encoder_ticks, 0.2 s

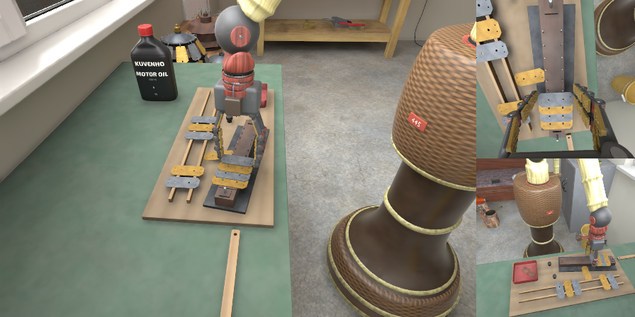R joints 2 40 32 72 5 36 -68, 693 -12 63, 2 5 -100, -87 49 1, 79. Torso joints 324. Camera 824 507 504, -18 -74 -65, -97 26 -2
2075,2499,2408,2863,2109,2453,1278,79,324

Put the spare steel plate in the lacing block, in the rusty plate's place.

2076,2502,2408,2861,2110,2451,1277,75,324
